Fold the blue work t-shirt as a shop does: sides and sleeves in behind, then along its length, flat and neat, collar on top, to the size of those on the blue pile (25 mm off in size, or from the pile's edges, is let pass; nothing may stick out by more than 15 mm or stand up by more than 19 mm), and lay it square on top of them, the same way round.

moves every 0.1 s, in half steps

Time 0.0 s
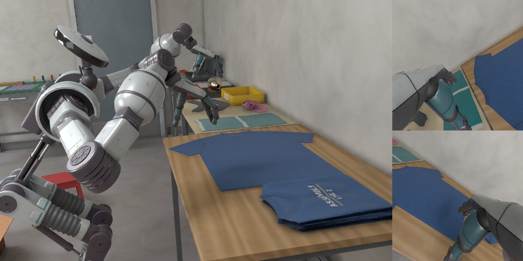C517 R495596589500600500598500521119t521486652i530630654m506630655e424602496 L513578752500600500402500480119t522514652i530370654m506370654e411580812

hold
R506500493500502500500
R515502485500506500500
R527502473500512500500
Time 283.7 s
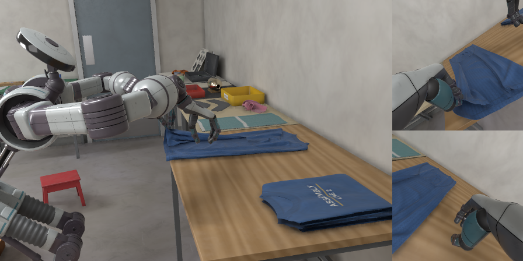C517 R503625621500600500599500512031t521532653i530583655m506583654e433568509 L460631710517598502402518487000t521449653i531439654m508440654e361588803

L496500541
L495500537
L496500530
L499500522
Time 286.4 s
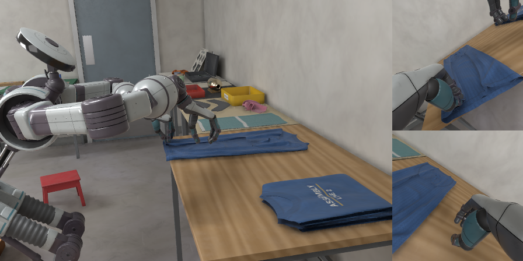C517 R503625621500600500599500512031t521532653i530583655m506583654e433568509 L460646693521598503403522486000t521449653i531439654m508440654e377596795

L499526487
L499520492
hold
L500504500
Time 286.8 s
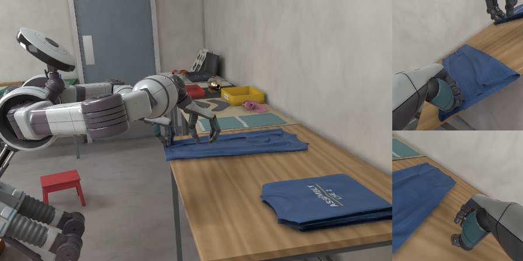C517 R503624621500600500599500512031t521532653i530583655m506583654e433568509 L460649691522598503403522486000t521449653i531439654m508440654e378599794

L500500500499500498500
hold
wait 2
L499502503501500502500
L499502507
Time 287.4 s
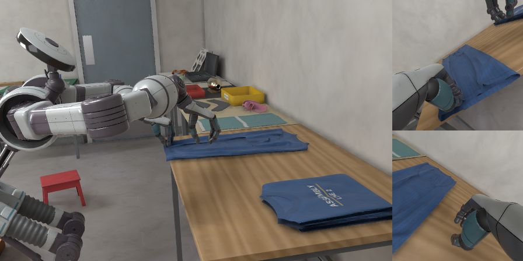C517 R503625621500600500599500512031t521532653i530583655m506583654e433568509 L460649692522598503403522486000t521449653i531439654m508440654e378599794

L498502510501500502500
L497502508499500503500
hold
hold
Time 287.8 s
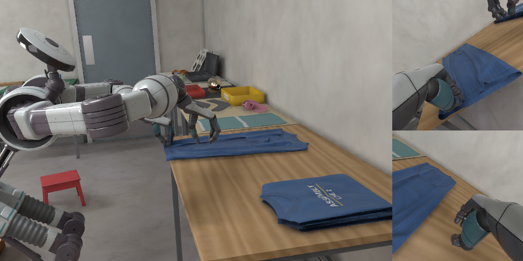C517 R503624621500600500599500512031t521532653i530583655m506583654e433568509 L459650693521598503403521486000t521449653i531439654m508440654e377599795

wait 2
Lt505465483
Lt504475489i498515493m498506495
Lt501498497i500496499m498491499
Lt500516500i499482500m498486499
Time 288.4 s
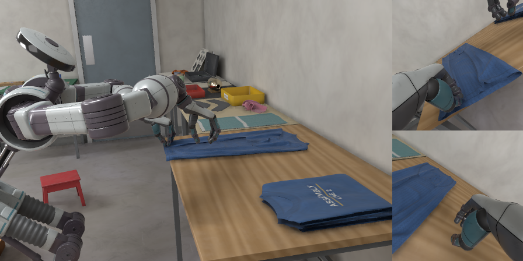C517 R503625621500600500599500512031t521532653i530583655m506583654e433568509 L459650693521598503403521486000t520449652i531436655m506435653e377599795

Lt501520501i499479500m499479501
L501498502t502521501i498479499m499482501
Lt501509501i499490500m500490501
L500500500t500501500i500498500
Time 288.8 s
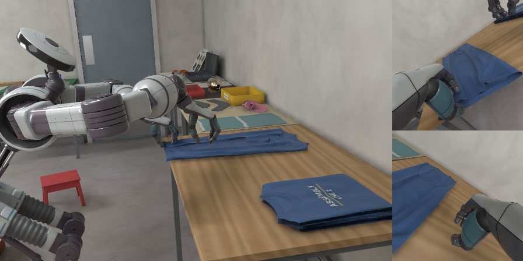C517 R503624621500600500599500512031t521532653i530583655m506583654e433568509 L459649693521598503403521486034t522470653i529415654m506416654e376598795

hold
L500500500
L502498499
hold
L503498501
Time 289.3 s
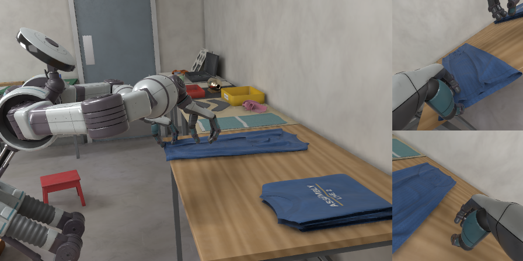C517 R503624621500600500599500512031t521532653i530583655m506583654e433568509 L459649693521598503403521486031t521468653i530416654m506416654e377598795

L501498502
L500496500
L500488500501500502500
L498480501500500504500
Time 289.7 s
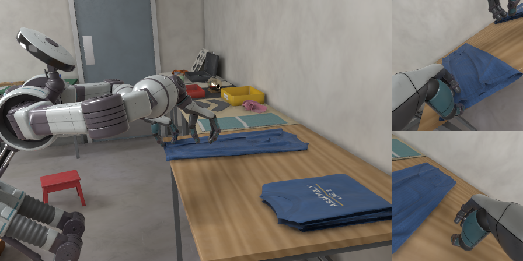C517 R503625621500600500599500512031t521532653i530583655m506583654e433568509 L460648693520598503403520486031t521468653i530416654m506416654e377598795

L499468503499500507500
L500460504498500510500
L502456510499500512500
L505456515500500511500
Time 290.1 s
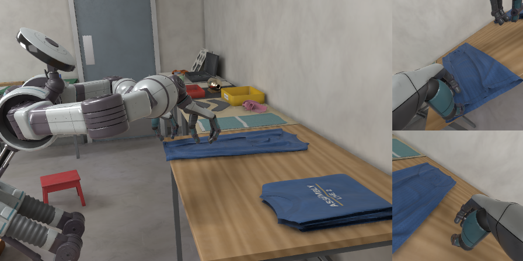C517 R503624621500600500599500512031t521532653i530583655m506583654e433568509 L459640694514599501402514486031t521468653i530417654m506416654e377593796

L510460522500502509500e488466508
L516462530498502510500
L520464541498502510500
L523468547500502509500
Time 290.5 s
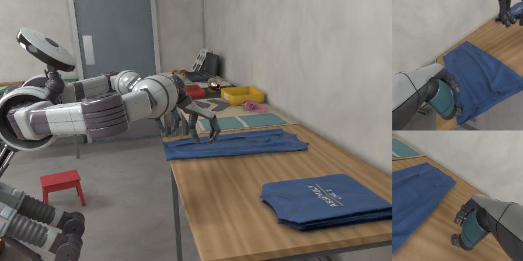C517 R503624621500600500599500512031t521532653i530583655m506583654e433568509 L462632701507600500401507487031t521467653i530417654m506416654e373587797

L526474550500500509500
L528480549499500507500
L526486543500500504500
L519492533500500504500
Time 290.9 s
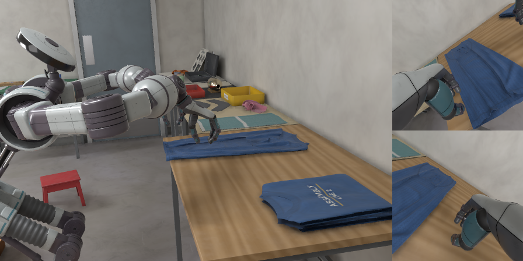C517 R503625621500600500599500512031t521532653i530583655m506583654e433568509 L467627711501600500401501488031t521467653i530417654m506416654e369585799

L510496517
hold
hold
hold
hold
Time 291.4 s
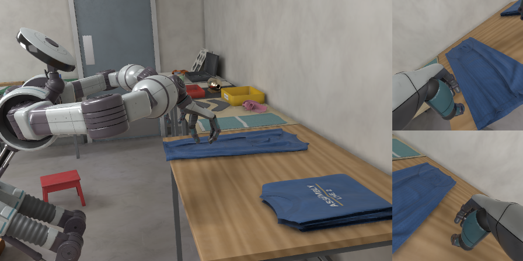C517 R503625621500600500599500512031t521532653i530583655m506583654e433568509 L468627713500600500401500488031t521467653i530417654m506416654e369585800

B506500500
B516500500
B529500500
B541500500
